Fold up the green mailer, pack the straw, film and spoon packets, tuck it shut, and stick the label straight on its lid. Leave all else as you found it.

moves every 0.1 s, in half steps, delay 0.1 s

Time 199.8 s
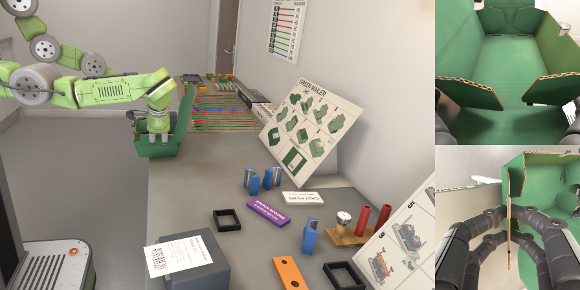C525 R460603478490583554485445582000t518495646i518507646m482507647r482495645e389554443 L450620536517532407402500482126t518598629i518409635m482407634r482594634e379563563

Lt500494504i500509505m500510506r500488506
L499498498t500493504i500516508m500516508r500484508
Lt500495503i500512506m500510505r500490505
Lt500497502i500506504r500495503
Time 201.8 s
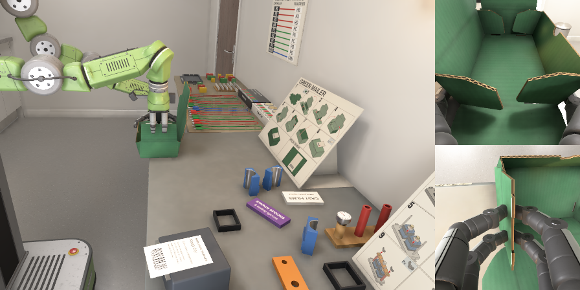C525 R458600490496598519482480596000t518495646i518508646m482507647r482495645e388551455 L450619536517532407402500482126t518590636i518416639m482420641r482581642e379564563

Li500505503
hold
hold
hold
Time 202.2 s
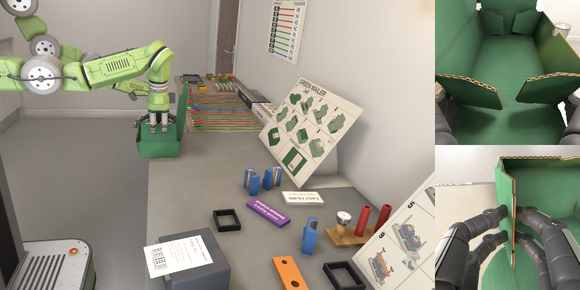C525 R458600490496598519481481596000t518495646i518508646m482507647r482495645e388551455 L450619536517532407402500482126t518590636i518416640m482420642r482580642e379564563

Li500504502
Lt501500500i500503501m500498499r500500501
Li500502501m500497499r500501500
Lt500501500i500501501m500496499
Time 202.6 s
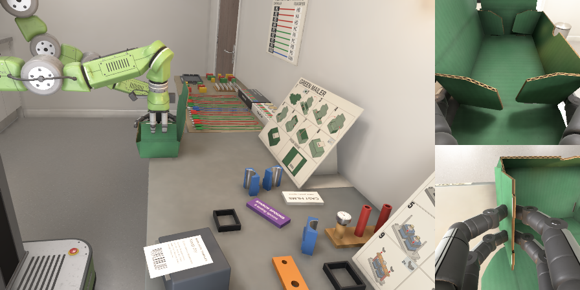C525 R458600490496598519481481596000t518495646i518508646m482507647r482495645e388551455 L450619536517532407402500482126t519590636i518416639m482418641r482581642e379564563

Ri500464475m500463473r500531479 Lm500498499
Lt500498501i500506503m500504502r500496502
hold
Lt500495503i500509504m500506503r500493503
hold
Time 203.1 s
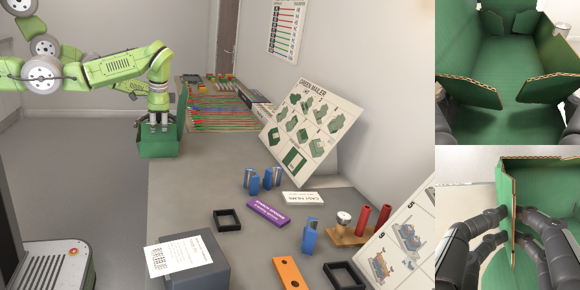C525 R458600490496598519481481596000t518495646i518508646m482507647r482495645e388551455 L450619536517532407402500482126t518590636i518417640m482421642r482580643e379564563

Li500507504
Lt500497502i500507504m500503501r500494503
Lt500496502i500509504m500504501r500492503
Li500511505m500505502r500491504
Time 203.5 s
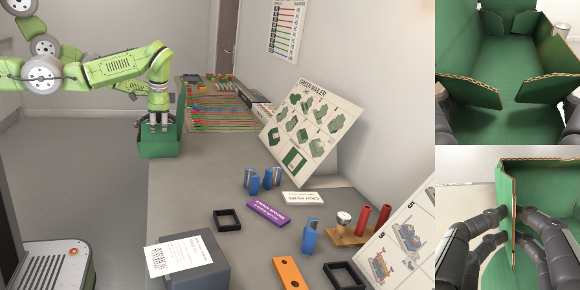C525 R458600490496598519481481596000t518495646i518508646m482507647r482495645e388551455 L450619536517532407402500482126t518587638i518418641m482425644r482578643e379564564

Lt500496502i500512505m500505502r500489504
Lt500496502i500512505m500505502r500488504
Lt500496502m500507502r500487504
Rt500527482i500463474m500462472r499531480 Lt500496502i500511505m500508503r500486505
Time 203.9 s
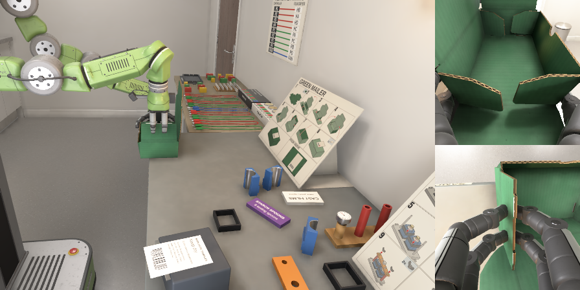C525 R458600490496598519481481596000t518496646i518508647m482507647r482495645e388551455 L450619536517532407402501482126t518583639i518423643m482428645r482575644e378564564

Lt501500500i500505502m500505502r500490503
Lt500503499i500500501m500500501r500495502
Lt500502499i500497499m500495498r500501500
Rt500524486i500468479m500467478r500527484 Lt500503499i500496499m500493497r500504499
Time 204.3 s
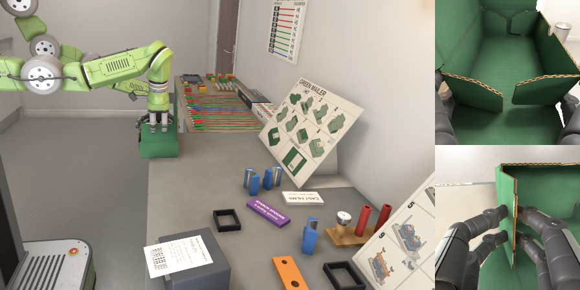C525 R458600490496598519481481596000t518496646i518508647m482507647r482495645e388551455 L450619536517532407402501482126t518584640i518423644m482426645r482575645e378564563

R497496504505502502500t500510495i500485493m500485493r500512495 Lt500494505i500499501m500496499r500503500
R493490508510502502500t500499500i500499500m500500501r500500501 Lt500495505i500497500m500495499r500505499
R491490509517500503500t500499500i500501500m500501500r500499500 Lt500494504r500503499
R494492510524500504500t500499499i500501499m500501499r500499499 Lt500495503
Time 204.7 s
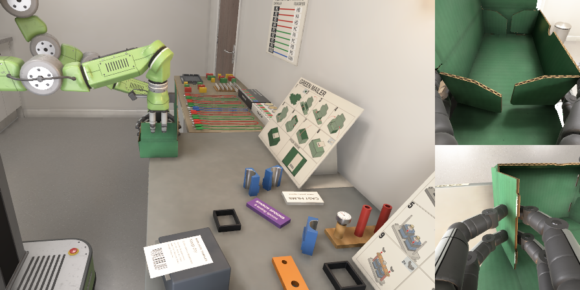C525 R457599492496597524482475595001t518493646i518511648m482510648r482493646e387551454 L450619536517532407402500483126t518583642i518418643m482420643r482580643e379564563

R495494509531500505500t500499499i500501498m500501498r500499499 Lt500495502
R496496511534500505500t500496500i500502499m500503499r500497500 Lt500495503
R496496511537500506500t500489500i500508499m500509499r500490500 Li500502500
R495496509539500507500t500487500i500510499m500511499r500489500 Lt500495502
